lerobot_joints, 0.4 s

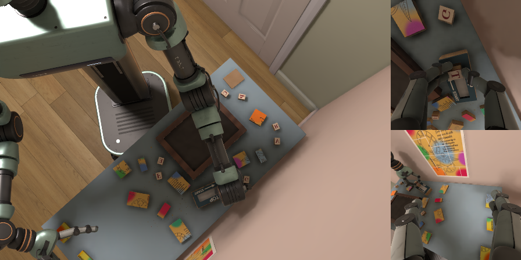R joints 17 7 94 51 -80 52, 596 -121 283, 41 68 -61, 74 -64 -22, 126, tips 0 -75 146, 12 74 147, -12 74 147. L joints 21 14 63 13 -88 167, 510 350 62, -5 -1 -100, 99 -11 -5, 19, tips 0 19 145, 12 -14 146, -12 -20 147. Torso joints 885. Base. Camera 486 249 1361, -16 3 -99, 21 98 0
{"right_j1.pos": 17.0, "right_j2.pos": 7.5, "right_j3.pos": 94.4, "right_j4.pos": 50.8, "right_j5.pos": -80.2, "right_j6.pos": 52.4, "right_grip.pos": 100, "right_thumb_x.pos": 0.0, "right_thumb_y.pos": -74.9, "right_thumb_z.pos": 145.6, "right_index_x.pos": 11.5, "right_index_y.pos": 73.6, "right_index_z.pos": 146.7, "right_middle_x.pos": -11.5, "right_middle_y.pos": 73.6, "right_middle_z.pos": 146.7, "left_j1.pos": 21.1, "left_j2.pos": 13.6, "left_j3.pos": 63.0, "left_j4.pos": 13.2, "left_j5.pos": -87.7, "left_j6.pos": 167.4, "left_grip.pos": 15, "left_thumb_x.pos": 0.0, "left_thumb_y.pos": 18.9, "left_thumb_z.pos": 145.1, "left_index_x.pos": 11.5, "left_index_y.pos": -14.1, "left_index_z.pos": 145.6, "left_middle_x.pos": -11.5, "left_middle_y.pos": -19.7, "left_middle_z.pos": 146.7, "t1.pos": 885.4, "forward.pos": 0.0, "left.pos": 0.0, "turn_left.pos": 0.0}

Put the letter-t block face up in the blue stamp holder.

{"right_j1.pos": 17.0, "right_j2.pos": 7.5, "right_j3.pos": 94.4, "right_j4.pos": 50.8, "right_j5.pos": -80.2, "right_j6.pos": 52.3, "right_grip.pos": 100, "right_thumb_x.pos": 0.0, "right_thumb_y.pos": -74.9, "right_thumb_z.pos": 145.6, "right_index_x.pos": 11.5, "right_index_y.pos": 73.6, "right_index_z.pos": 146.8, "right_middle_x.pos": -11.5, "right_middle_y.pos": 73.6, "right_middle_z.pos": 146.8, "left_j1.pos": 21.3, "left_j2.pos": 13.5, "left_j3.pos": 62.2, "left_j4.pos": 13.1, "left_j5.pos": -86.9, "left_j6.pos": 167.3, "left_grip.pos": 3, "left_thumb_x.pos": 0.0, "left_thumb_y.pos": 16.4, "left_thumb_z.pos": 144.1, "left_index_x.pos": 11.5, "left_index_y.pos": -14.0, "left_index_z.pos": 145.6, "left_middle_x.pos": -11.5, "left_middle_y.pos": -15.0, "left_middle_z.pos": 145.5, "t1.pos": 885.4, "forward.pos": 0.1, "left.pos": 0.0, "turn_left.pos": 0.0}
